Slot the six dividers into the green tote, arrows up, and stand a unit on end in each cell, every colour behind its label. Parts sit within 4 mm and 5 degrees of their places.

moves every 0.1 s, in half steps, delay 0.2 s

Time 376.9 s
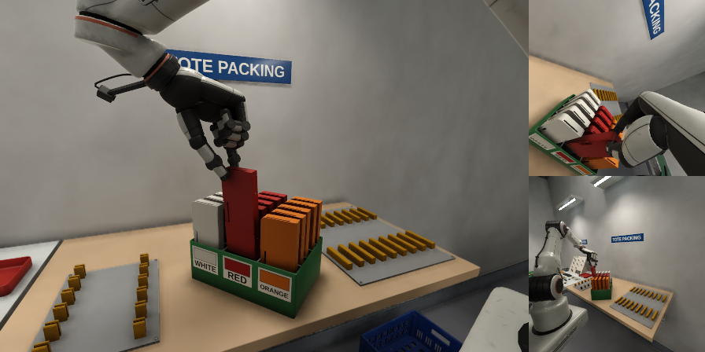C514 R482528377539592490551488585004t522548677i523584678m510564589r486561580l469559572e539448316

hold
hold
Rt502528490i504473490
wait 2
R506496499
R506480499
R504468501
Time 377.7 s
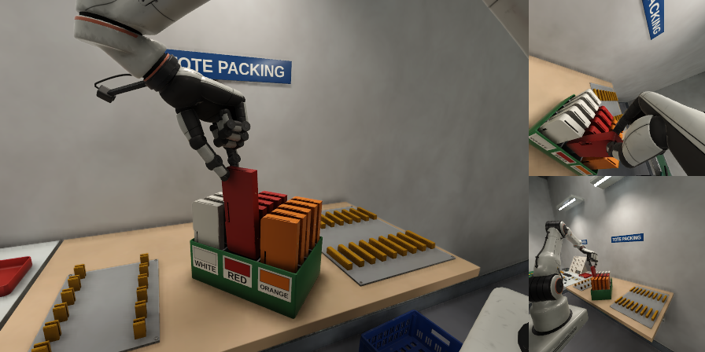C514 R482528377539592490551488585004t521549677i522584678m510564589r486561580l469559572e539448316

R504466501
R504480499
hold
hold
hold
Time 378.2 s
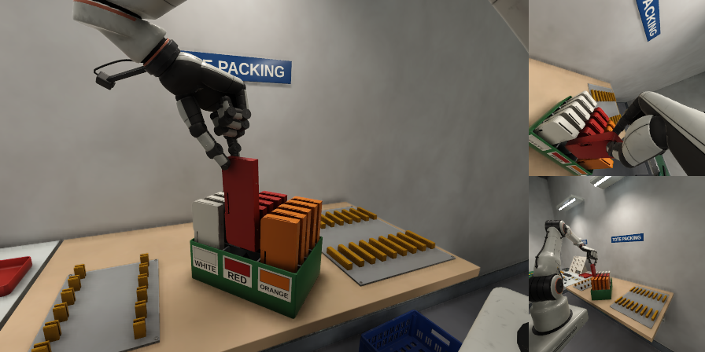C514 R483522377539592489551489585004t522549677i522584679m510564589r486561580l469559572e540447316

R504504499500498500500
R502512498500496502500
R502518500500496502500
R504520501
R504522499502498500500
R502518500
